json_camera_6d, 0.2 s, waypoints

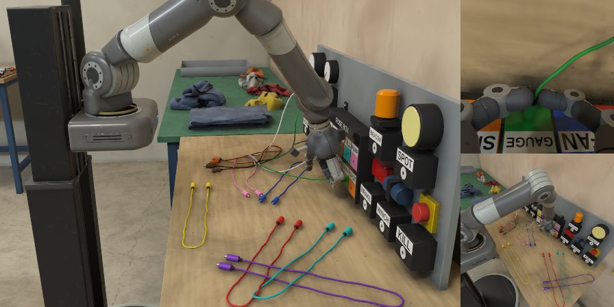R 300 80 1396, 27 85 45, -20 -41 89, 5, tips 0 -17 158, 30 110 168, 0 12 159, -30 111 167. Base. Camera 573, -1 -95 -32
{"arm": {"position": [0.300, 0.080, 1.396], "rotation": [-0.941, 0.334, -0.059, -0.200, -0.408, 0.891], "gripper": 0.005, "thumb": [0.000, -0.017, 0.158], "index": [0.030, 0.110, 0.168], "middle": [0.000, 0.012, 0.159], "ring": [-0.030, 0.111, 0.167]}, "base": [0.000, 0.000, 0.000]}

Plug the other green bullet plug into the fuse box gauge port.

{"arm": {"position": [0.295, 0.066, 1.391], "rotation": [-0.940, 0.337, -0.060, -0.202, -0.407, 0.891], "gripper": 0.018, "thumb": [0.000, -0.022, 0.158], "index": [0.030, 0.124, 0.158], "middle": [0.000, 0.019, 0.160], "ring": [-0.030, 0.125, 0.157]}, "base": [0.000, 0.000, 0.000]}
